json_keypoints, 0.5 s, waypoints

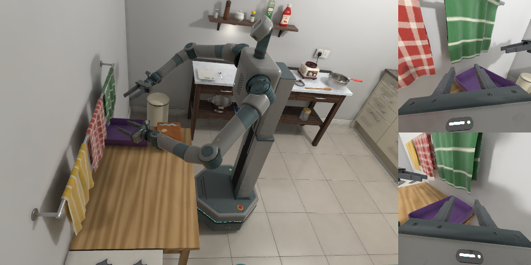R 800 -204 203, 70 67 -24, 66 -74 -14, 60. L 795 119 215, 73 -65 -22, -64 -76 13, 60. Base. Camera 622 1337 1238, -17 -74 -65, -99 11 13
{"right": {"points": [716.0, -284.1, 231.6, 774.0, -173.9, 208.8, 826.9, -233.4, 197.7]}, "left": {"points": [707.1, 197.1, 241.1, 769.2, 88.9, 219.9, 820.2, 150.0, 209.4]}, "base": [0.0, 0.0, 0.000]}

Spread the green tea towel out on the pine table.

{"right": {"points": [737.6, -295.6, 220.1, 791.6, -181.4, 212.5, 848.9, -237.3, 204.8]}, "left": {"points": [742.1, 231.8, 228.7, 800.0, 119.6, 220.7, 855.2, 177.3, 212.8]}}
